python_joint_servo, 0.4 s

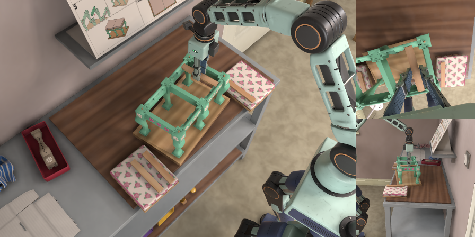R joints 12 36 1 86 -1 58 -10, 575 -101 976, 0 0 -100, -1 -100 0, 25. Torso joints 369. Base. Camera 204 609 1966, 28 -44 -85, -82 -57 2
arm.servo_j([0.203, 0.634, 0.024, 1.497, -0.011, 1.015, -0.169])
arm.gripper.move(0.025)
torso.move(0.369)
base.move(0.000, 0.000, 0.000)

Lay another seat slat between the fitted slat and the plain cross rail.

arm.servo_j([0.204, 0.633, 0.024, 1.496, -0.011, 1.017, -0.169])
arm.gripper.move(0.038)
